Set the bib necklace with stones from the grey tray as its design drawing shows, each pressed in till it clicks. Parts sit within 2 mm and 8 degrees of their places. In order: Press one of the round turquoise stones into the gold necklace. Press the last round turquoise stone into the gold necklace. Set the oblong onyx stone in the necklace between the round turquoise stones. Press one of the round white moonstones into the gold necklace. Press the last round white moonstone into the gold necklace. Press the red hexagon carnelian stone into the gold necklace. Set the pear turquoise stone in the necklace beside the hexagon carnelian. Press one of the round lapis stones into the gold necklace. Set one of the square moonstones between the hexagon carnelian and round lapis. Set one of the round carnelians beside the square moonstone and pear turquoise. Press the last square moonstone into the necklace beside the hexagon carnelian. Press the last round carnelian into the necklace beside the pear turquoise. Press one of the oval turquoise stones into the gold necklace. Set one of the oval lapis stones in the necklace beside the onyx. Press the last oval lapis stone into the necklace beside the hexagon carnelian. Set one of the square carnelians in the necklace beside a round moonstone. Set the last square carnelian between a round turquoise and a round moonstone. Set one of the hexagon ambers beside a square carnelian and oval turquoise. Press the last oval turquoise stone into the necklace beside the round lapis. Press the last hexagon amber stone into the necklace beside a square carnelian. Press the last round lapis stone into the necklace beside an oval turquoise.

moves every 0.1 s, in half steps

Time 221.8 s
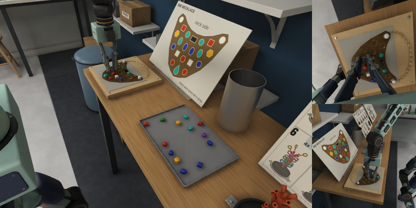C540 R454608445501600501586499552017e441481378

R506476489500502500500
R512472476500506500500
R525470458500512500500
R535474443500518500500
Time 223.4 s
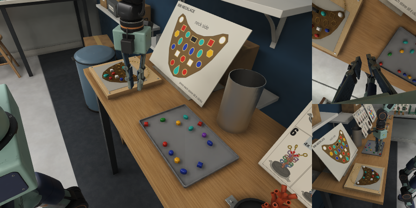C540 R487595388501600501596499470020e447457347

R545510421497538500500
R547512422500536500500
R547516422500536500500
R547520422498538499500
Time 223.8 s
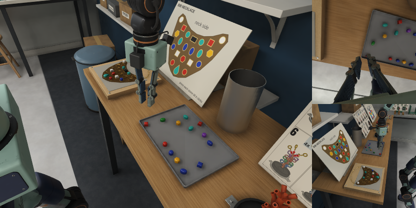C540 R497597371501600501583500445020e452456342

R547522422498538499500
R544522425500536500500
R542528428500536500500
R537532437499534502500
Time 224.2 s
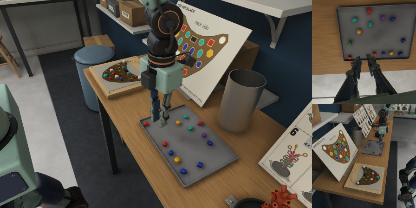C540 R506603354501600500565500424020e460459339

R527532455498526499500
R518532468498522499500
R510526485500514500500
R504518495500508500500
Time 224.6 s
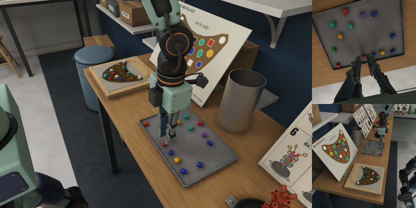C540 R511609346501600500551500414020e467463338

R500510500
R500504500
hold
hold
hold
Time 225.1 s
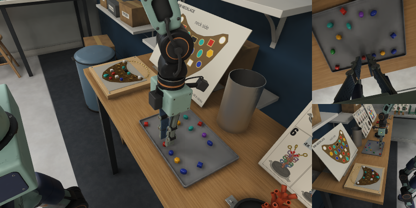C540 R511611346501600500550500413020e468464339

R500506503
R500512503
R500516503
R499514502
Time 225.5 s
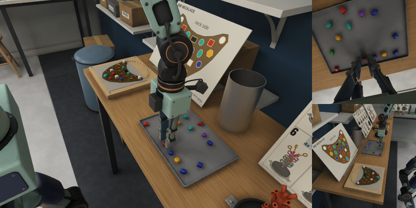C540 R511613347501600500550499413020e469465340

R500510500501502498500
R500508500
R500506500500500500500
hold
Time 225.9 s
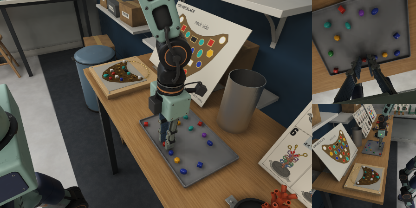C540 R511615347501600500549499413020e470466340

hold
R500502500500500500480
hold
R500500500
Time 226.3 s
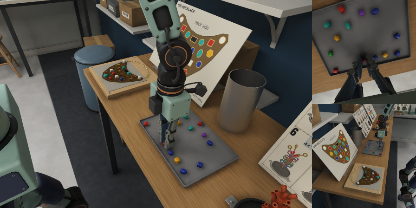C540 R511615347501600500549499413013e471466340

hold
hold
hold
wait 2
R500494500
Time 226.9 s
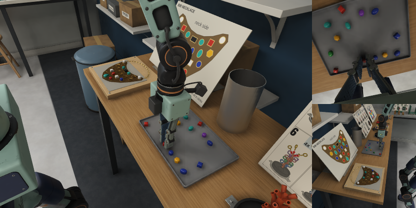C540 R511615347501600500549499413012e471466340

R500486500
R500476500
R499468502
R490464512
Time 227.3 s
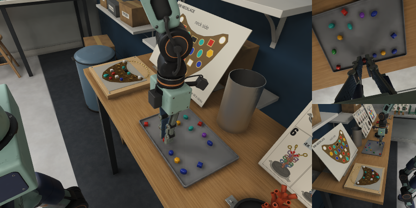C540 R510609347501600500549500413012e467463339

R483464527500498500500
R469466547500496500500
R456466565499494502500
R446468577499492502500
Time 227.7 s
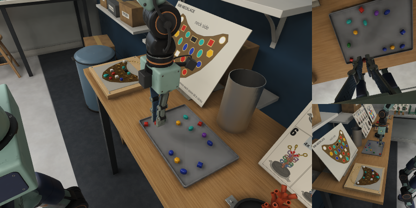C540 R503601359501600500552499415012e458459341

R441468586500490500500
R440472591500488500500
R439474592500490500500e449494527
R439478592502490501500e454498527
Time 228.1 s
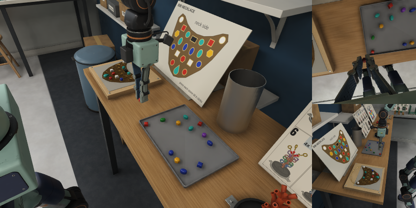C540 R490595379502600500559499419012e446456346

R440482591502490501500
R439488592502490501500
R439492592502490501500
R438498594500490500500
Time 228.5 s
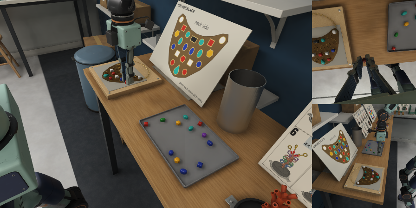C540 R478593397501600500564500423012e438457353

R438502594500490500500
R439508592502490501500
R439512592502490501500
R439516592502490501500
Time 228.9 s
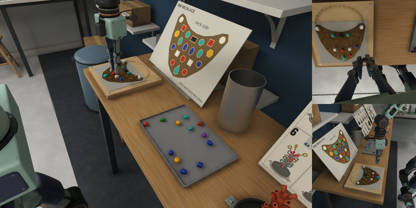C540 R463595420501600500571499429012e432463363

R440518591503488500500
R444522583503490500500
R447526576502490501500
R461532559502492501500
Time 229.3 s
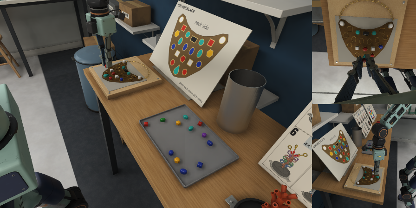C540 R451600438501600500576500435012e428472373

R474534541503494500500
R488528521503496500500
R496518507502496501500
R500512500
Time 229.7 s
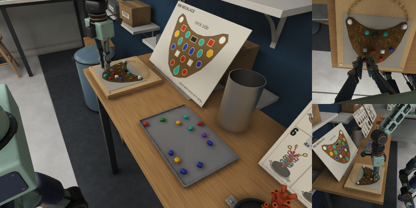C540 R449605442500600501578500437012e427478378

R500506500
hold
hold
hold
R503506500
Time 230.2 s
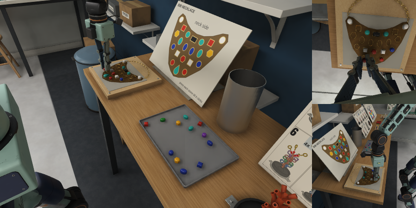C540 R449606442500600501578500437012e427478378

R502512501500500497500
R502514501
R500512500
R501508498
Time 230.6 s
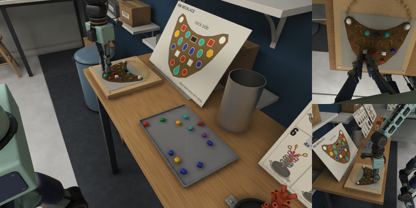C540 R449609442501600501578499437012e427480379

R500506500
R500508500
R500512500
R500516500
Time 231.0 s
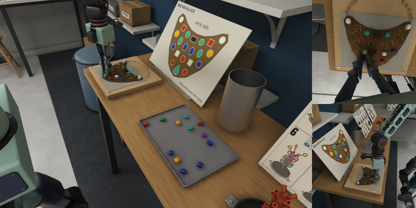C540 R449609442501600501578500437012e427480380

R500520500
R500524500
R500526500
hold
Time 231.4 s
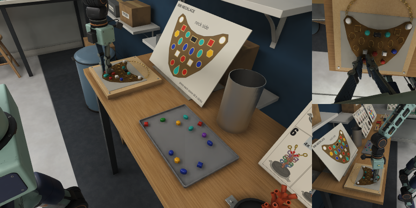C540 R449610442501600501578500437012e427481380

hold
R500514500
R500506500
R500500500
R500494500
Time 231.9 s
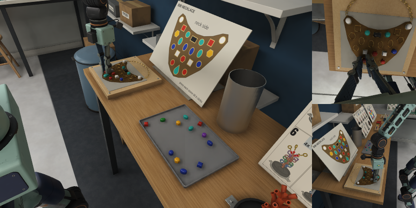C540 R449610442501600501578500437012e427480380

hold
hold
R500496500500500500510
R500498500500500500505
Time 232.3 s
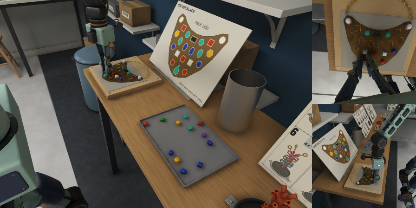C540 R449609442501600501578500437015e427480379

hold
hold
hold
R500500500
R500498500
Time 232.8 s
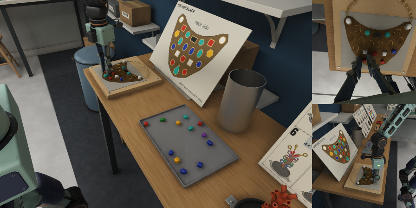C540 R449609442501600501578500437017e427480379

R500496500
R500488500
R503480497
R512474489e499482486
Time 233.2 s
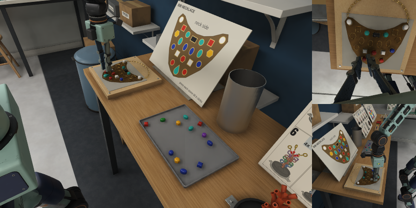C540 R450606441501600501578500437017e427478378

R525470476500502500500e504476480
R542468459e516468472
R559470445499504502500
R571472434499506502500
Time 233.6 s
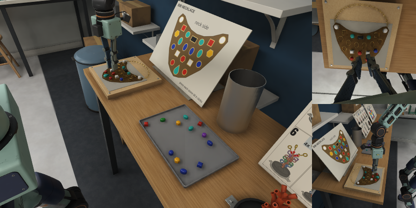C540 R460599432501600501576500435017e430472372

R579476427500506500500
R581478424500506500500
R582480423498506499500
R582484423497506500500
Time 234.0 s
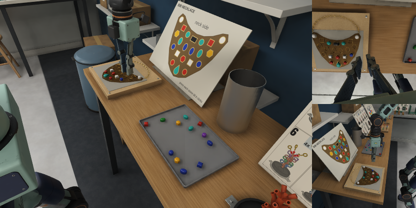C540 R477595415501600501573500432017e438465363

R580490426499506502500
R583496426500506500500
R582500423498508499500
R582504423498508499500
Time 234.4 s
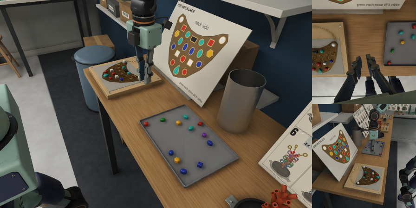C540 R495594398501600501570500428017e447462356

R582510423498506499500
R581514424500506500500
R581518424500506500500
R581522427498506499500e547518487
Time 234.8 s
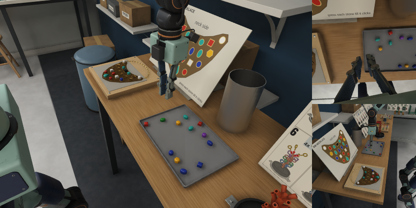C540 R513597381501600501566500425017e458464350

R579526428498506499500e547522490
R573528434498506499500
R567532439500508500500
R552536453501506498500
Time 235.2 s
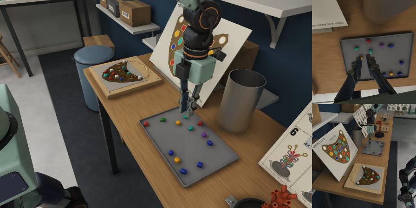C540 R528604366500600500562500422017e469469347

R534536468500504497500
R517528483
R507520495500502500500
R502512501
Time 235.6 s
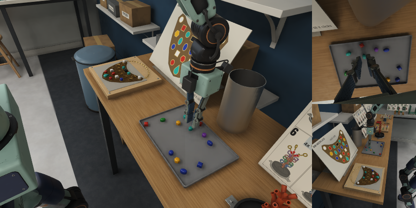C540 R531610363501600500561500421017e475473347

R500506500
hold
hold
hold
R500508500
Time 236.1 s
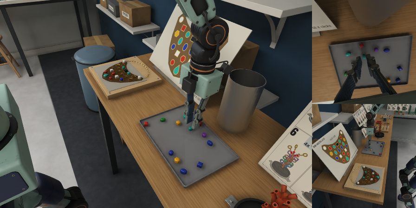C540 R531610363501600500561500421017e475474347

R502516501
R503518500
R501514498
R500510500
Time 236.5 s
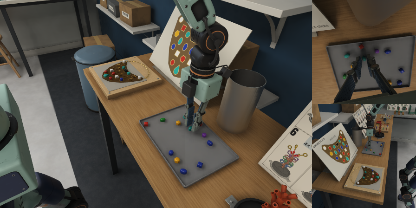C540 R532613363501600500561500421017e477476347

R500508500
R500506500
R500504500
hold
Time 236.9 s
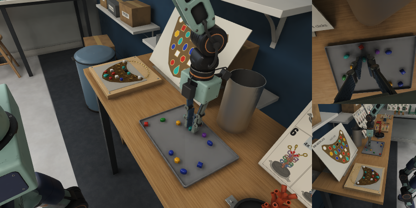C540 R532615363501600500561500421017e477477348

R500500500500500500483
hold
hold
hold
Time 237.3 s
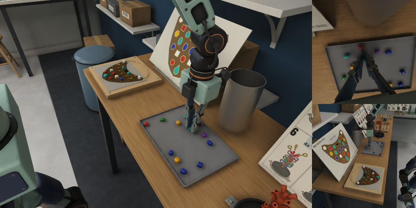C540 R532615363501600500561500421011e477477348

hold
hold
hold
hold
R500494500
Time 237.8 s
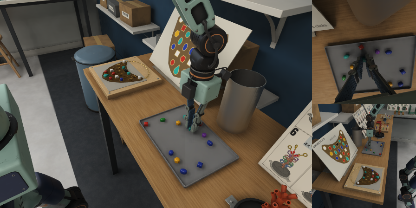C540 R532615363501600500561500421011e477477348

R500486500
R500476500
R499468502
R491464511
